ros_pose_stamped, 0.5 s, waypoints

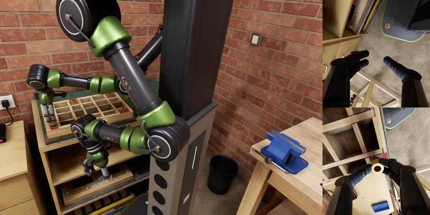R 468 216 956, -8 2 -100, -86 50 8, 15, tips 0 -16 144, 12 14 146, -12 18 147. L 134 230 834, 20 3 -98, -97 -15 -21, 32, tips 0 25 145, 12 -24 146, -12 -24 146. Base. Camera -417 563 1513, 51 -70 -49, -78 -62 7
right_pose: {position: {x: 0.4683, y: 0.2160, z: 0.9562}, orientation: {x: 0.501, y: -0.865, z: -0.028, w: 0.030}}
right_gripper: {position: 0.0146}
right_thumb: {thumb_x: 0.0000, thumb_y: -0.0157, thumb_z: 0.1436}
right_index: {index_x: 0.0115, index_y: 0.0145, index_z: 0.1460}
right_middle: {middle_x: -0.0115, middle_y: 0.0176, middle_z: 0.1465}
left_pose: {position: {x: 0.1339, y: 0.2296, z: 0.8343}, orientation: {x: -0.754, y: 0.649, z: -0.068, w: 0.078}}
left_gripper: {position: 0.0323}
left_thumb: {thumb_x: 0.0000, thumb_y: 0.0252, thumb_z: 0.1454}
left_index: {index_x: 0.0115, index_y: -0.0242, index_z: 0.1461}
left_middle: {middle_x: -0.0115, middle_y: -0.0242, middle_z: 0.1461}
base: {forward: 0.0000, left: 0.0000, turn_left: 0.000}

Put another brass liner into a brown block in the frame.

right_pose: {position: {x: 0.4659, y: 0.2145, z: 0.9497}, orientation: {x: 0.501, y: -0.864, z: -0.038, w: 0.009}}
right_gripper: {position: 0.0005}
right_thumb: {thumb_x: 0.0000, thumb_y: 0.0124, thumb_z: 0.1291}
right_index: {index_x: 0.0115, index_y: -0.0089, index_z: 0.1345}
right_middle: {middle_x: -0.0115, middle_y: -0.0113, middle_z: 0.1325}
left_pose: {position: {x: 0.1339, y: 0.2297, z: 0.8342}, orientation: {x: -0.754, y: 0.649, z: -0.068, w: 0.078}}
left_thumb: {thumb_x: 0.0000, thumb_y: 0.0252, thumb_z: 0.1453}
left_index: {index_x: 0.0115, index_y: -0.0245, index_z: 0.1462}
left_middle: {middle_x: -0.0115, middle_y: -0.0245, middle_z: 0.1462}
